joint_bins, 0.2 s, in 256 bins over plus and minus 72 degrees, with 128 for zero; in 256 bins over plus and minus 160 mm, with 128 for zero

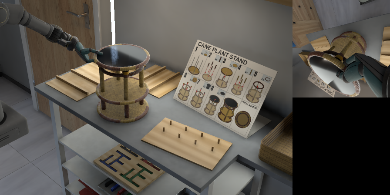R joints -9 21 -2 108 -81 53 -60, 544 -126 275, 54 -83 16, 9 -13 -99, 1, tips 12 38 102, 18 52 107, 2 52 107. Torso joints 584. Base. Camera -432 -1271 1005, 63 57 -53, 67 -74 1

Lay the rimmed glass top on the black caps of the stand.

128 128 128 127 130 127 126 0 128 128 128 128 128 128 128 128 128 128 128 128 128
